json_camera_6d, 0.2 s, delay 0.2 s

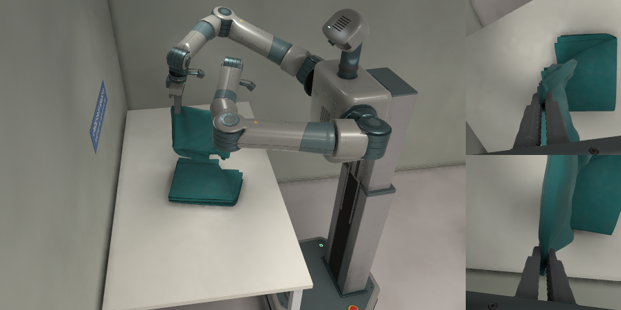R -226 -188 1656, -12 61 78, -10 77 -63, 10. L -33 -159 1660, -11 61 78, -10 78 -62, 8. Base. Camera 2007, -1 -80 -60
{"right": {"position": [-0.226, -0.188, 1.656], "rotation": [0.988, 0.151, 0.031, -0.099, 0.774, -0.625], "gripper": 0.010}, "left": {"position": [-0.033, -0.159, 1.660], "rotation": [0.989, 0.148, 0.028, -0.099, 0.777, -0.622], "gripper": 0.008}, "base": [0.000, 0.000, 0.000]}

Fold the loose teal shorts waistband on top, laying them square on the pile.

{"right": {"position": [-0.224, -0.188, 1.624], "rotation": [0.948, 0.288, 0.138, -0.114, 0.710, -0.694], "gripper": 0.006}, "left": {"position": [-0.039, -0.131, 1.651], "rotation": [0.946, 0.294, 0.136, -0.122, 0.710, -0.693], "gripper": 0.004}, "base": [0.000, 0.000, 0.000]}
